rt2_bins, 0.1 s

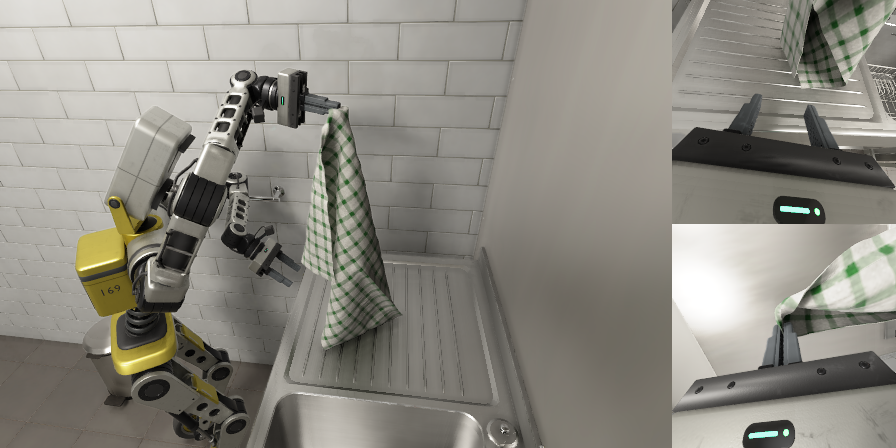R 481 -274 643, 67 -73 -14, -9 10 -99, 3. L 394 -132 117, 61 -54 -57, -68 -74 -3, 60. Camera 126 -1003 881, 36 76 -54, 89 -45 -3

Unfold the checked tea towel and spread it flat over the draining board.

0 128 128 128 128 128 128 255 128 128 128 128 128 128 116
